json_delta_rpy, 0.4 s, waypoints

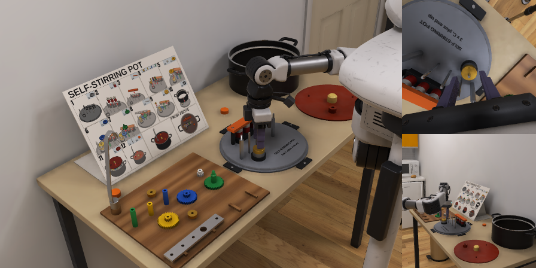R 600 26 77, 0 1 -100, -83 56 0, 44. Base. Camera -193 831 835, 67 -50 -54, -63 -78 -6

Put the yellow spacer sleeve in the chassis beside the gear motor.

{"arm": {"position": {"x": 1.6, "y": 47.4, "z": 46.1}, "rotation": {"roll": -0.1, "pitch": 0.4, "yaw": -9.2}, "grip": 0.25}, "base": {"forward": 0.0, "left": -0.1, "turn_left": 0.0}}
